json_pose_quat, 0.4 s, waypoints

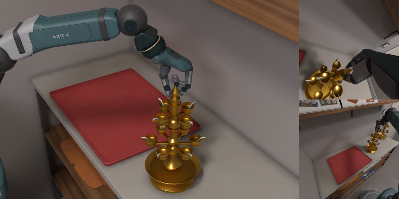R 570 -355 314, 0 0 -100, 81 -59 0, 8, tips 12 30 125, 18 61 125, 7 44 70. Base. Camera -29 -1129 930, 46 70 -55, 83 -55 0
{"arm": {"position": [0.570, -0.355, 0.314], "rotation": [0.000, -0.892, -0.453, 0.001], "gripper": 0.008, "thumb": [0.012, 0.030, 0.125], "index": [0.018, 0.061, 0.125], "middle": [0.007, 0.044, 0.070]}, "base": [0.000, 0.000, 0.000]}

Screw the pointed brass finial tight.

{"arm": {"position": [0.569, -0.355, 0.315], "gripper": 0.014, "thumb": [0.016, 0.025, 0.125], "index": [0.015, 0.067, 0.126]}}
